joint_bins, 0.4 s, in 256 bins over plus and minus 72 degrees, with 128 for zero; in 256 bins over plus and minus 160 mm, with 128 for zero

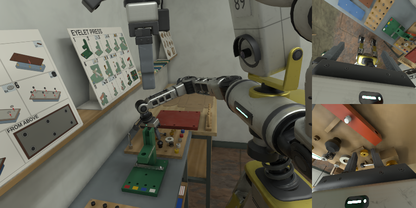R joints 67 69 -82 86 81 -92 -35, 381 -454 860, -27 -12 -96, 77 -62 -14, 41. L joints 161 18 -131 70 -27 108 -143, 376 147 1347, 0 0 -100, 0 -100 0, 110. Torso joints 426. Base. Camera 369 530 1429, -1 -94 -35, -100 4 -8

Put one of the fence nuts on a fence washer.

128 128 128 128 128 128 128 0 128 128 128 128 128 128 128 255 128 128 128 128
